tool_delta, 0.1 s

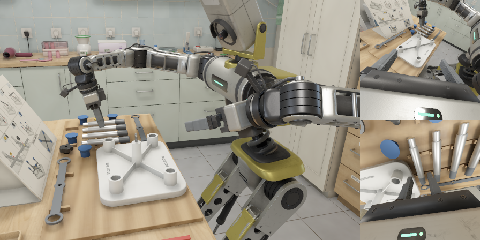R -275 397 1021, 24 97 7, -27 0 96, 37. L 71 231 616, -60 41 69, 75 0 66, 110. Base. Camera 507, 1 35 94, 100 -2 0

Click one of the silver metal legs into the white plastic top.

R506498508500499500500 L500500500500500500500 B500500500
